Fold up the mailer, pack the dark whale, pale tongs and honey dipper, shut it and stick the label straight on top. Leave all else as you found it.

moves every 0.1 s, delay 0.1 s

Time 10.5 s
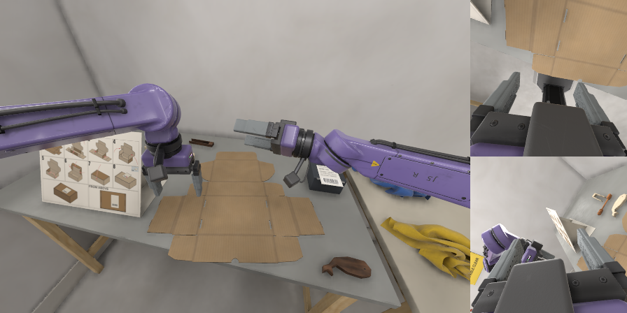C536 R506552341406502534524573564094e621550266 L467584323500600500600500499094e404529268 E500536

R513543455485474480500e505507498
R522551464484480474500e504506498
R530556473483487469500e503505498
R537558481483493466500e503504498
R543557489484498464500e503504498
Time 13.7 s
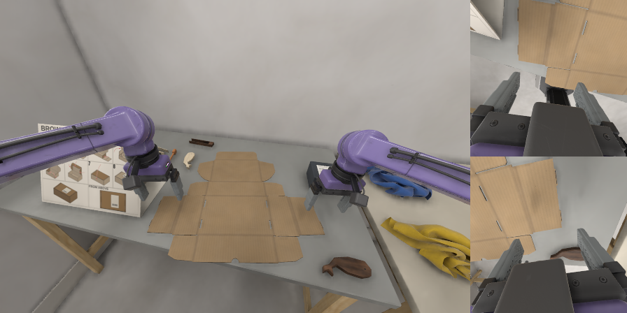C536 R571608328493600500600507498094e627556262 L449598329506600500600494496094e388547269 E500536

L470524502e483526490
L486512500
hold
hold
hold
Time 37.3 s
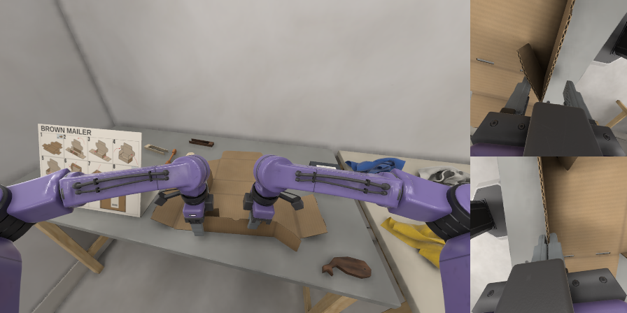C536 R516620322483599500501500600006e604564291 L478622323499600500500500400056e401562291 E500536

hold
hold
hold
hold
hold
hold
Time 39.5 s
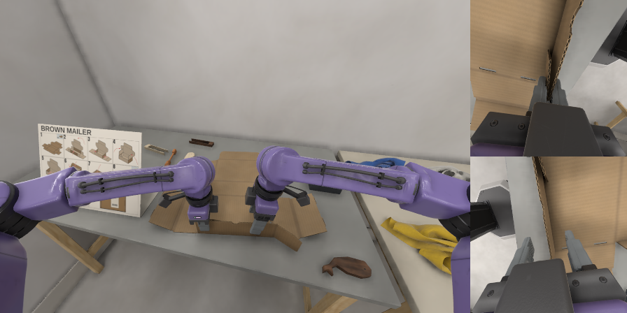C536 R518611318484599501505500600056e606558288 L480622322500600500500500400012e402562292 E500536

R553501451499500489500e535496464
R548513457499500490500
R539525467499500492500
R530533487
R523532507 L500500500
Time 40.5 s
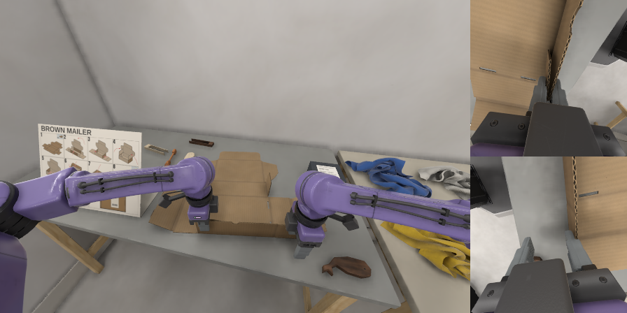C536 R546621310499600500506500600056e622564274 L480621322500600501500501400012e402562292 E500536

R474500531
R469501519500500500500
R467501509
R467500498
R470500493
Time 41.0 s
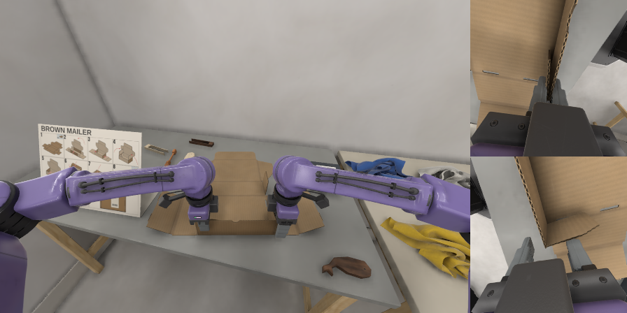C536 R536622322500600499506501600056e611562286 L480622322500600500501500400012e402562292 E500536

R480499493
R491500496e495501504
Re500504501
hold
hold
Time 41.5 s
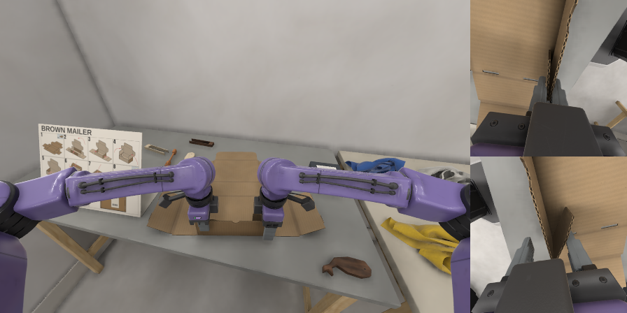C536 R528622320500600500506500600056e605561289 L480622322500600500500500400012e402562292 E500536

R500500499500500500460 L500500500500500500540
R500500499500500500460 L500500500500500500540
R500500499500500500462 L500500500500500500540
L500500500500500500540
L500500500500500500533
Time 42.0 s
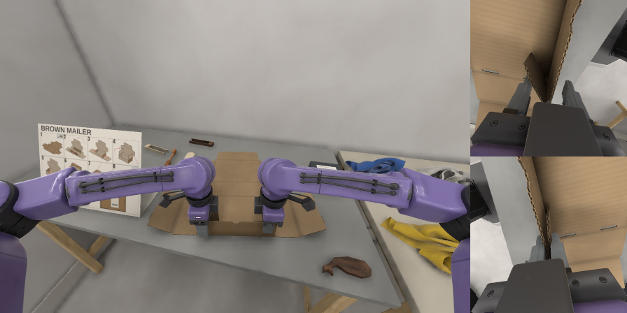C536 R528621320500600500506500600012e605561289 L480621322500600500500500400057e402562292 E500536

hold
L500497500
L497482500
L495466504500497500500
L493463519499485500500
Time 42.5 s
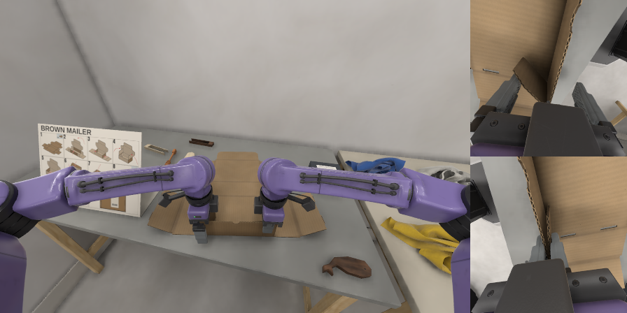C536 R528621320500600500506500600012e605561289 L480620322500600500500500400090e402561291 E500536

L494472536498471501500e514482502
L495486551498459502500e523488510
R500500501 L497495559498453502500e531491514
L498500562498450502500e536493516
L497501563499449502500e541496517
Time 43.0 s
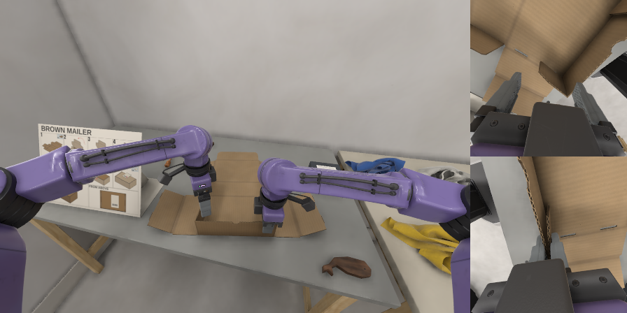C536 R528622320500600500506500600012e605561289 L477609338498600497542498409090e409554292 E500536

L497500563499449503500e546500518
L497501561499451503500e551505518
L498501555499456502500e552511518
L499502549500461502500e552517515
L499501542500466502500
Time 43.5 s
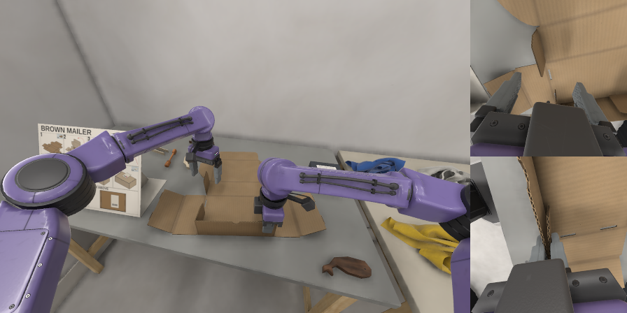C536 R527621320500600500506500600012e605561289 L476609365498600492593499464090e430554300 E500536

L499501528500477501500
L500501513
hold
hold
hold
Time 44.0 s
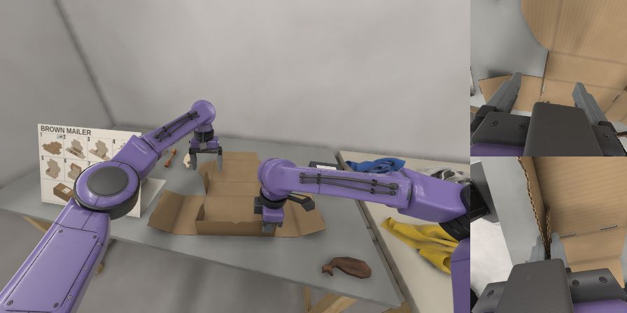C536 R527622320500600500506500600012e605561289 L476609376500600491600500495090e445561303 E500536

hold
R500500500500500500540
R500500500500500500540
R500500500500500500540
R500500500500500500540
R500500500500500500540
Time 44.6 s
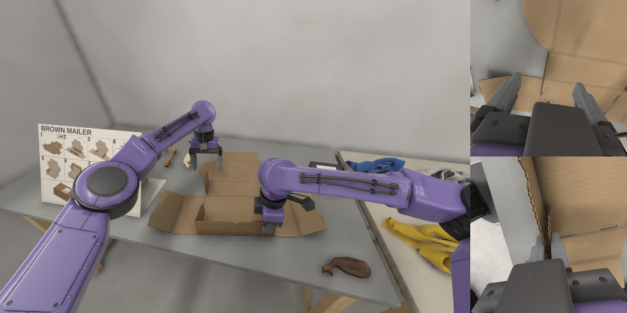C536 R528622320500600500506500600029e605561289 L476609376500600491600500495090e444561303 E500536

R500500500500500500540
R500500500500500500536
hold
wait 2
R501490500
R504474500
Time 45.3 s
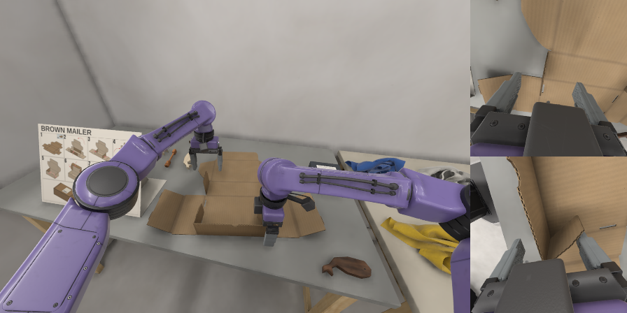C536 R528622320500600500506500600090e605561289 L476609376500600491600500495090e444561303 E500536

R507463507499507499500
R509462518498519498500e493479496
R509470533496533497500e484479501
R509478544495544496500e476480506
R509485550494551495500e468481509
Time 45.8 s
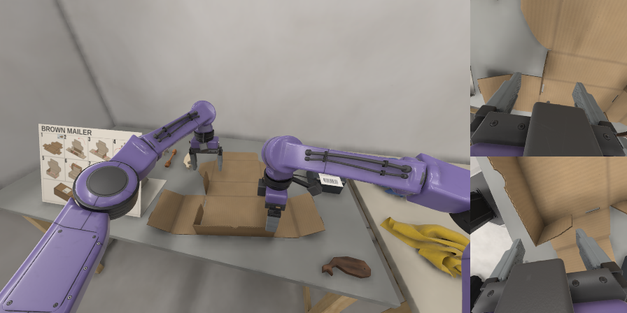C536 R530608326501600497525502597090e603553288 L476609376500600491600500495090e444561304 E500536

R509487552494553494500e464484511
R509487552495554494500e460488513
R509487552495553494500e456493515
R508488551495552494500e452500516
R507489550495551494500e448509518
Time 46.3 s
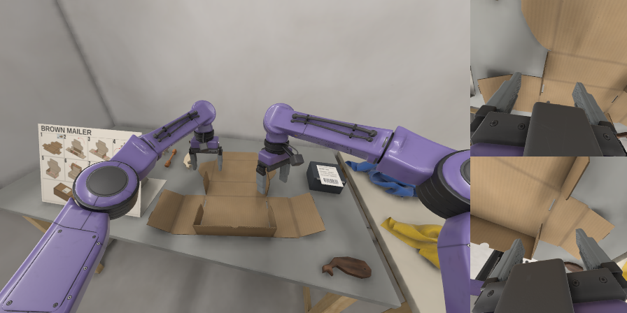C536 R535602349503599485588505548090e587546293 L476609376500600491600500495090e444561304 E500536

R506491543496543495500
R503494526498527497500
R501498511
hold
hold
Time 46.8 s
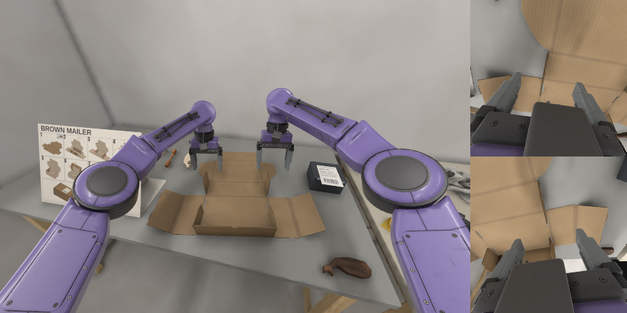C536 R537598364499598479600500494090e570551298 L476609376500600491600500495090e444561303 E500536

hold
R500501500
R500500500500500500460 L500501500500500500460
R501500499500500500460 L499510498500500500460
R501500500500500500461 L498522495500499500460
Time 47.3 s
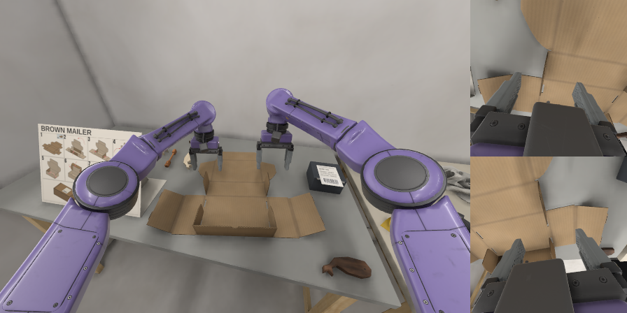C536 R537598364499598479600500495075e570551298 L476609376500600491600500495085e444561303 E500536

R500500500 L496532493500498500482
L496535493
L496536493
L497535493500499500500e485510501
L497526495
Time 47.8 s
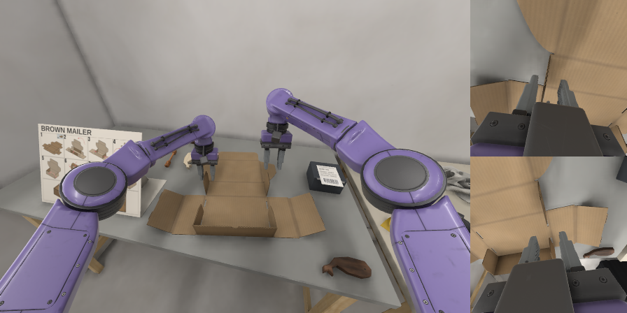C536 R537598364499598479600500495036e570551298 L475622374500600491600500496036e437562304 E500536

hold
hold
L500500499
hold
hold
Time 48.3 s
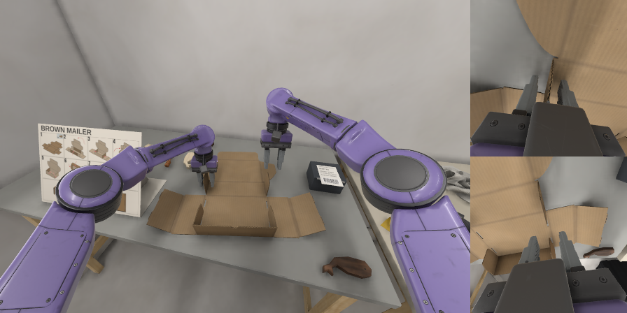C536 R537598364499598479600500495036e570551299 L474629372500600491600500497036e434564304 E500536

L500500500500500500464
hold
hold
hold
hold
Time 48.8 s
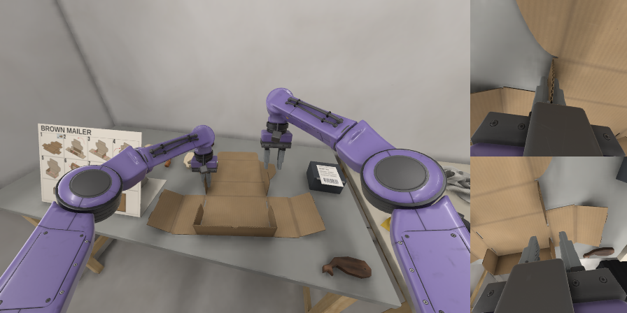C536 R537598364499598479600500495036e570551298 L474629372500600491600500497006e434564304 E500536

hold
L500497499507499500500
L500495498515499500500
L499492496523499500500
L499491494528500499500e458470479
L499490492531501499500e459471475
L500490491533501499500e465473475
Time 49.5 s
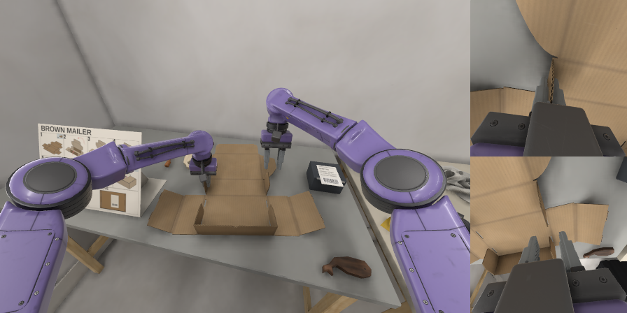C536 R537598364499598479600500495036e570551299 L474626371499599515600501499006e423555299 E500536

L501492490533501499500e474474476
R500502499 L502493489531502499500e482478479
R499515496 L502496489527502499500e489484484
R498530493500499500500 L501497491522501500500e493491490
R497540491 L501498495515501500500e497496495
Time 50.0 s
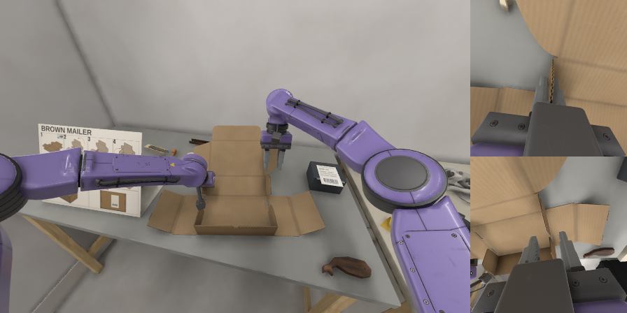C536 R537599364499598479600500495036e571551299 L474623367501581558600500498006e412544289 E500536

R497543491500498500500
R497543491
R497540491500498500500
R498528493
hold
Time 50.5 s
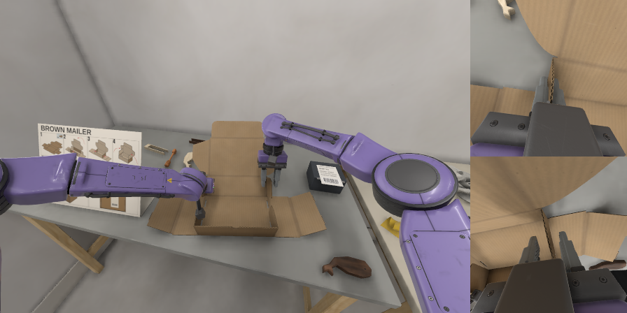C536 R535618360500598479600500497036e577554299 L474622365502574568600500497006e411543288 E500536

hold
hold
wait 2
R500500500500500500464
hold
hold
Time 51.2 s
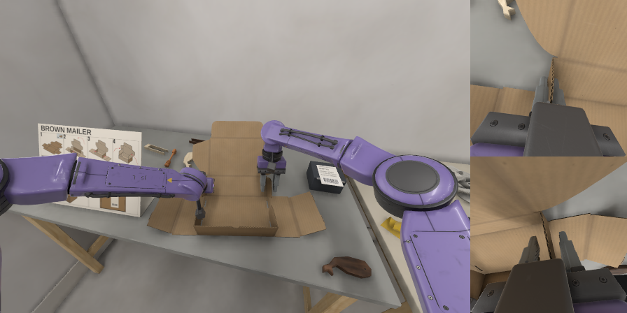C536 R535621359500598479600500497034e577554299 L474622365502574568600500497006e411543288 E500536

hold
hold
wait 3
L500500500501500500534
hold
L500500500
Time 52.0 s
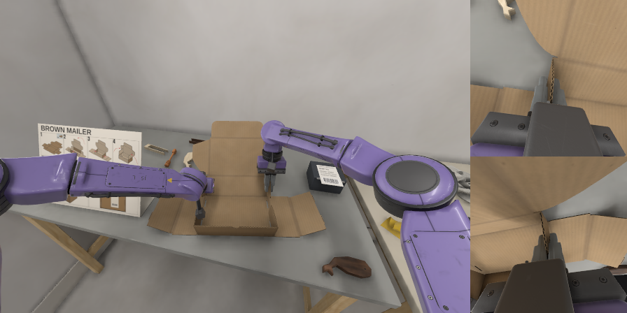C536 R535621359500598479600500497006e577554299 L474622366502573568600500497024e411543288 E500536

hold
L500491493
L499477479
R500500499505500500500 L499465465498500500500
R500500496513500500500e523486489 L499461456494500500500e485477470
